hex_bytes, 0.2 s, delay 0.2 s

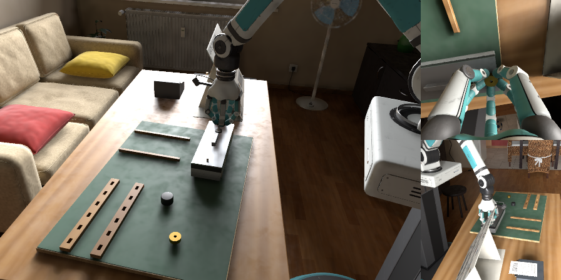R 65 514 955, 0 100 0, 97 0 26, 21, tips 0 -19 146, 18 -6 147, 10 15 146, -11 15 146, -17 -6 147. Base. Camera 591, 3 53 85, 100 -5 0

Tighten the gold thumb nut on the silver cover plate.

7FF8058027FB7FEB32F5F8007BF81984C7D682E83184682D7D684382E7987FA838800800800
